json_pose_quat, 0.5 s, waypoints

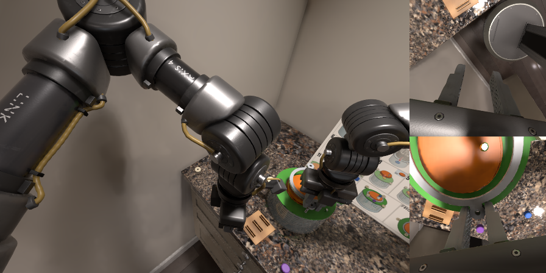R 435 -254 157, 0 -1 -100, -22 -98 1, 21. L 340 -20 211, 0 0 -100, -100 3 0, 36. Base. Camera 133 11 675, 72 9 -69, 13 -99 0
{"right": {"position": [0.435, -0.254, 0.157], "rotation": [0.003, 0.994, -0.111, -0.001], "gripper": 0.021}, "left": {"position": [0.340, -0.020, 0.211], "rotation": [0.000, -0.696, 0.718, -0.001], "gripper": 0.036}, "base": [0.000, 0.000, 0.000]}

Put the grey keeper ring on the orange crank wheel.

{"right": {"position": [0.434, -0.251, 0.152], "rotation": [-0.001, 0.996, -0.089, -0.002], "gripper": 0.000}, "left": {"position": [0.340, -0.021, 0.212]}}
